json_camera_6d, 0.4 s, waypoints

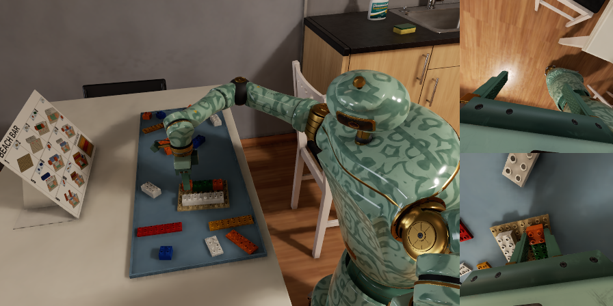R -137 95 1205, 5 83 56, -6 -56 83, 30. L 271 328 559, 5 82 56, -26 -53 81, 110. Base. Camera 792, -5 -83 -56
{"right": {"position": [-0.137, 0.095, 1.205], "rotation": [-0.997, 0.079, -0.022, -0.063, -0.559, 0.827], "gripper": 0.030}, "left": {"position": [0.271, 0.328, 0.559], "rotation": [-0.966, 0.183, -0.185, -0.255, -0.535, 0.805], "gripper": 0.110}, "base": [0.000, 0.000, 0.000]}

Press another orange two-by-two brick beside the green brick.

{"right": {"position": [-0.138, 0.096, 1.206], "rotation": [-0.997, 0.080, -0.022, -0.063, -0.559, 0.827], "gripper": 0.020}, "left": {"position": [0.271, 0.329, 0.559], "rotation": [-0.966, 0.182, -0.185, -0.256, -0.535, 0.805], "gripper": 0.110}, "base": [0.000, 0.000, 0.000]}
